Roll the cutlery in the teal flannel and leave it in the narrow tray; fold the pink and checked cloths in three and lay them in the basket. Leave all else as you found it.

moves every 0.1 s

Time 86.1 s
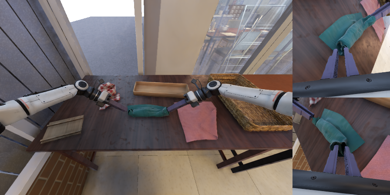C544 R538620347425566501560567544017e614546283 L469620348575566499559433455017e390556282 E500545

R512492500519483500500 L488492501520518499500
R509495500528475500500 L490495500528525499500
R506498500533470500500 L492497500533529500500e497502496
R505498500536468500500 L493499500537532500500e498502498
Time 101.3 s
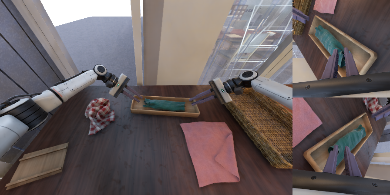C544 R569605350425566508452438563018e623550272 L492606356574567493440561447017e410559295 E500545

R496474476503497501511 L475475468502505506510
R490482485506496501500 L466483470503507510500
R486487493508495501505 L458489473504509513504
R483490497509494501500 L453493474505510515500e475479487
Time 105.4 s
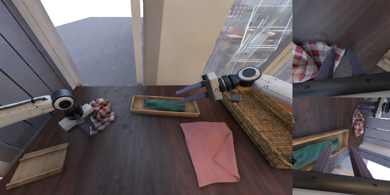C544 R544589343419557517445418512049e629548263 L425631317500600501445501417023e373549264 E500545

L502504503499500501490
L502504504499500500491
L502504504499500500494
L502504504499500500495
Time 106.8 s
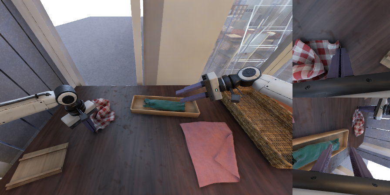C544 R544589343419557517445418512049e629548263 L427627319501600500446500416003e375548266 E500545

R499492497500498502500 L508457503500495496500e497485499
R499489496500498503500 L513451505500491493500e497483499
R498485494500497504500 L517447507500488490500e499485501
R497481493500496505500e501496500 L521445508500486488500e499487500
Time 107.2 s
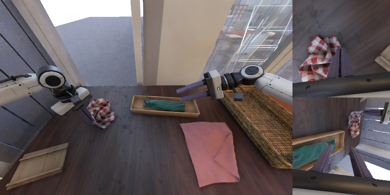C544 R543584341416553514448415510049e629548263 L433606321510599501457506410003e374542266 E500545

R497479493500496505500 L522444509500484487500e501487503
R496479492499496505500 L523444509500484487500
R496480492499496505500 L523445509500484487500
R496479493500496505500 L523445509500484487500
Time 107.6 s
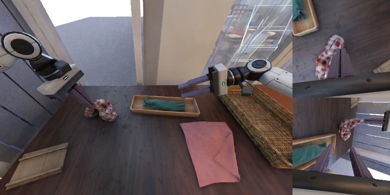C544 R542574338412547509454412508049e629546263 L442581325528596506481512403003e374536267 E500545

R497479492499496505500 L523445509501485487500
R497479493499496505500 L523444509501485487500
R497480493500497505500 L524444509500485487500e505486507
R496480493500498506500 L524444509500486486500e505484506
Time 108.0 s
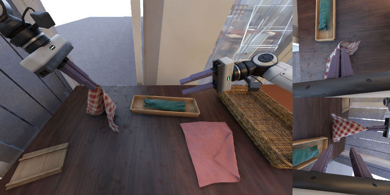C544 R540566335408540504460408506049e629546263 L452557329544589515507514401003e376531270 E500545

R497480492500501505500 L523445509501488486500
R496479492501503505500 L523445509501491486500
R496478492502506505500 L523444509502493486500
R497479492502508505500 L523444510502494486500
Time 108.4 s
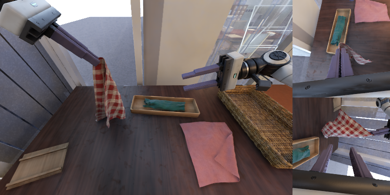C544 R539558332406534507467406506049e632545258 L461536332557579523522512403003e380525274 E500545

R497479492502508505500 L523444509502495486500
R497479493502508505500 L524445509502495486500e512483509
R497479493502508505500 L524445510502495486500
R497479492502509505500 L523444509502495485500
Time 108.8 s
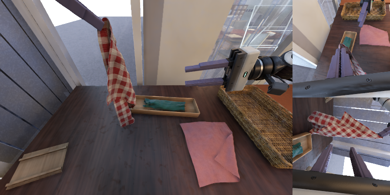C544 R537547328406526521475403507049e636542249 L473508336571564530533508406003e386517278 E500545

R496479492502509505500 L523444509503495485500
R496479492502508505500 L522445509503495486500
R497481493502507505500 L521450509502496487500
R498484494502506504500 L518456507502497489500
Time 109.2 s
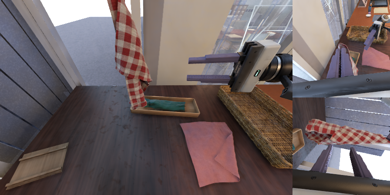C544 R536538325408518534483402506049e638539240 L482485340580547536540502408003e393511283 E500545

R498488496501505503500 L513468506502497492500e509487502
R499492498501503502500 L508480504501498494500e503491498
R499496499 L503491502
hold
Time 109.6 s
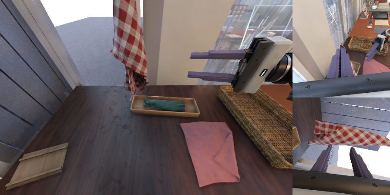C544 R535535324409515539486401506049e638537237 L486475342583539539542500409003e396507283 E500545

L500500500
hold
L500500500500499499500
hold
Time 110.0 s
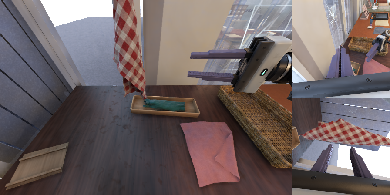C544 R535534324409515539486401505049e638537237 L487474341583539539543500410003e395507283 E500545

L500500500500500500500
L500500500 E500490
E500465
E500434
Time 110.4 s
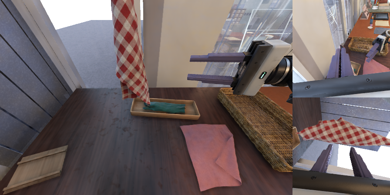C542 R535535323409515538486401505049e638538236 L486475341583539540543500410003e395508282 E500542

E500411
E500408
E500427
hold
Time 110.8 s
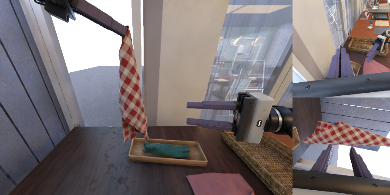C523 R535542321409515538486401505049e639545235 L486482338583539540544500410003e395514279 E500523

hold
hold
hold
hold
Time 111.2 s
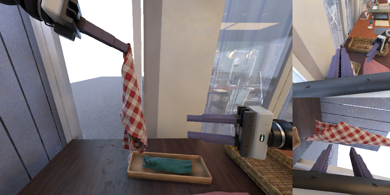C517 R534544321409515537486401505049e639547235 L486484338583539540544500410003e395517278 E500517

hold
hold
hold
hold
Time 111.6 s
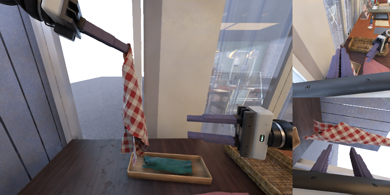C517 R534544321409515537486401505049e639547235 L486484338583539540544500410003e395517278 E500517

hold
hold
hold
hold
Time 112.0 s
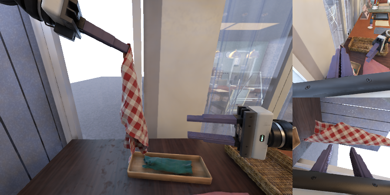C517 R534544321409515537486401505049e639547235 L485484338583539540544500410003e395517278 E500517

hold
hold
hold
hold
